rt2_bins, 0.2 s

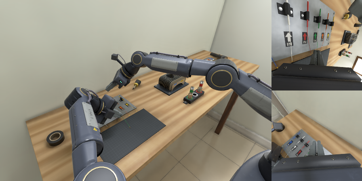R 763 128 98, 50 50 -71, 70 -71 0, 4. L 635 160 30, 0 -70 -72, 0 -72 70, 1. Camera 209 420 499, 63 -54 -56, -64 -77 1

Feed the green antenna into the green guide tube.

0 128 126 127 128 128 128 238 128 127 128 128 128 128 246
